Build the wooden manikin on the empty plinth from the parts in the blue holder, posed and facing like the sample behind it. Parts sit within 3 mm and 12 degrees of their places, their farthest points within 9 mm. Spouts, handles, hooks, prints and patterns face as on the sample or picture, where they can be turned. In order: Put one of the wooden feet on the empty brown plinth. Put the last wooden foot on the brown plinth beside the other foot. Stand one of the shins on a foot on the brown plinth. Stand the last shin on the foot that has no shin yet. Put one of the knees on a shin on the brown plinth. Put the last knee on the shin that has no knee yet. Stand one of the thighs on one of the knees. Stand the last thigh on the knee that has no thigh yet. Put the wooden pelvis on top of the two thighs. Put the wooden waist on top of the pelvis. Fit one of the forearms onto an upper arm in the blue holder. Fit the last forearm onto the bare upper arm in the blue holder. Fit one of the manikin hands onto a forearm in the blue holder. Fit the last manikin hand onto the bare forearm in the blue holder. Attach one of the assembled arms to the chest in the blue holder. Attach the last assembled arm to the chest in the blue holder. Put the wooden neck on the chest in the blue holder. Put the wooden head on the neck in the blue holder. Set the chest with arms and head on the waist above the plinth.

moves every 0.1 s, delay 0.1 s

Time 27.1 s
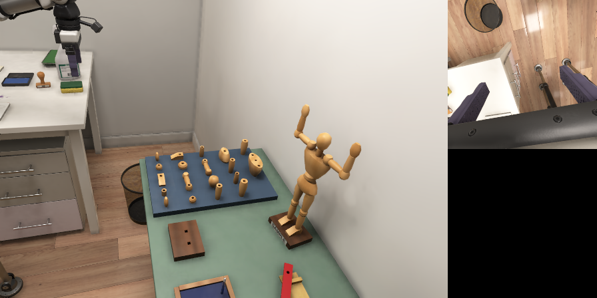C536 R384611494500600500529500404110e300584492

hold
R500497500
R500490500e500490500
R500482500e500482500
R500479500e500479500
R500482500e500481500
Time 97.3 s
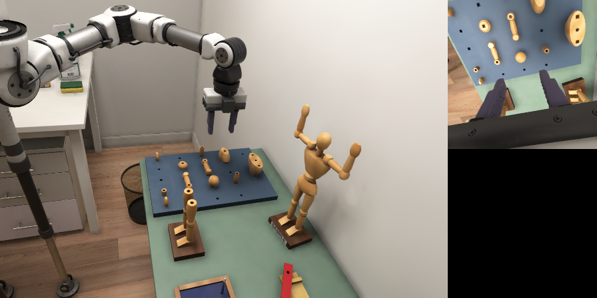C536 R508624439500600500596500529052e429568482

R510528544
R510533541
R509537538
R507541534
R506546526
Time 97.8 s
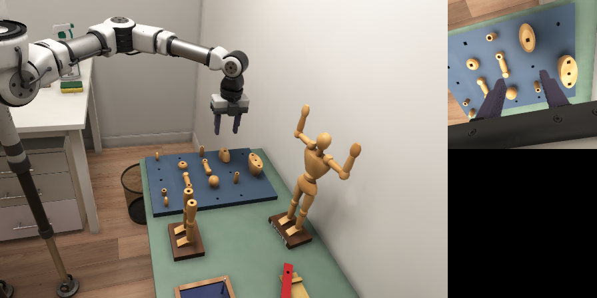C536 R514641462500600499596500529052e427577485

R504549519
R502549511
R501547504
R501536500
R500524499500500500500
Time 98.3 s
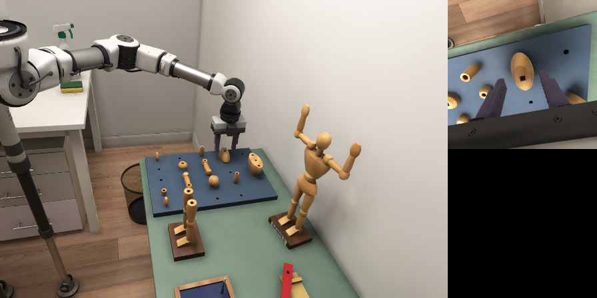C536 R516666471500600499596500530052e428591483

R500511500
R500504500
hold
hold
R500499500500500500460
R500499500500500500460
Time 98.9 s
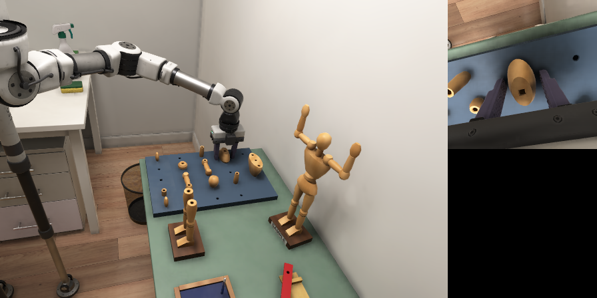C536 R516673471500600499596500530052e429594483

R500500500500500500460
hold
R500500500500500500460
R500500500500500500490
R500500500500500500490
R500500500500500500490
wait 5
R500490500
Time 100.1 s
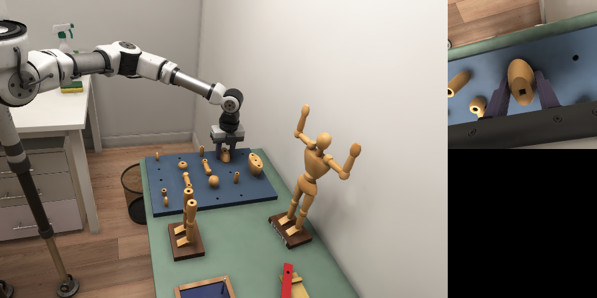C536 R516673471500600500596500530038e429594483

R499480499
R498467494e495485504
R497459486e495481504
R494458474e497479503
R491464464e497483502
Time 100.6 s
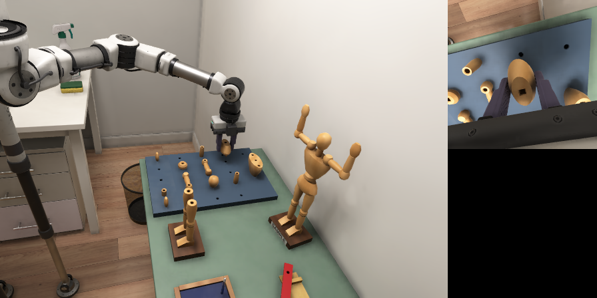C536 R515660468500600500596500530038e427588484

R489470457
R488474454
R488477453
R488479452
R487482450
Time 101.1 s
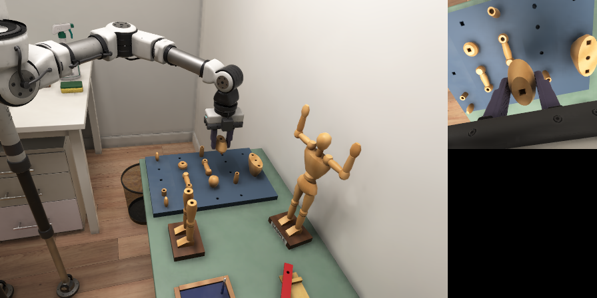C536 R509643445500600500596500530038e428579484

R487483450
R487484450
R488485449
R487486449
R486488449
